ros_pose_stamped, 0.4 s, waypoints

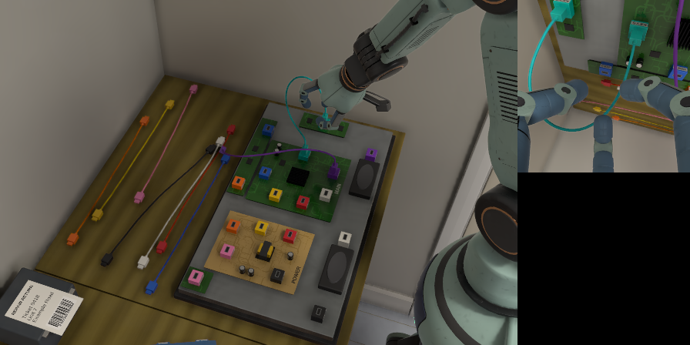R 374 -268 999, 43 -24 -87, 44 90 -3, 32, tips 0 -24 146, 21 12 146, -21 11 147. Base. Camera 187 667 1907, 21 -61 -76, -95 -33 0
pose: {position: {x: 0.3742, y: -0.2680, z: 0.9992}, orientation: {x: 0.216, y: 0.942, z: -0.073, w: 0.247}}
gripper: {position: 0.0319}
thumb: {thumb_x: 0.0000, thumb_y: -0.0238, thumb_z: 0.1464}
index: {index_x: 0.0210, index_y: 0.0120, index_z: 0.1461}
middle: {middle_x: -0.0209, middle_y: 0.0114, middle_z: 0.1466}
base: {forward: 0.0000, left: 0.0000, turn_left: 0.000}

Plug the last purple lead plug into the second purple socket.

pose: {position: {x: 0.4451, y: -0.2479, z: 1.0134}, orientation: {x: 0.012, y: 0.960, z: -0.192, w: 0.203}}
gripper: {position: 0.0329}
thumb: {thumb_x: 0.0000, thumb_y: -0.0239, thumb_z: 0.1464}
index: {index_x: 0.0209, index_y: 0.0120, index_z: 0.1461}
middle: {middle_x: -0.0206, middle_y: 0.0114, middle_z: 0.1466}
base: {forward: -0.0002, left: -0.0004, turn_left: 0.000}
